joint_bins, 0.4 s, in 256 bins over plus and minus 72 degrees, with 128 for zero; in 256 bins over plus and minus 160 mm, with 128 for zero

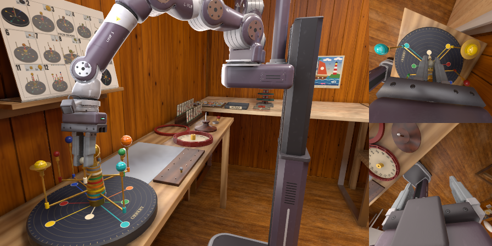R joints 66 12 34 117 0 16 -38, 178 -445 298, 0 0 -100, -47 -88 0, 94. L joints 49 73 -5 75 -22 30 -111, 386 620 192, -4 23 -97, 99 17 0, 17. Torso joints 928. Base. Camera -37 1040 426, 33 -91 -24, -94 -34 0

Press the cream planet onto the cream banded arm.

128 128 128 128 128 128 129 255 129 130 127 125 133 130 122 78 128 128 128 128
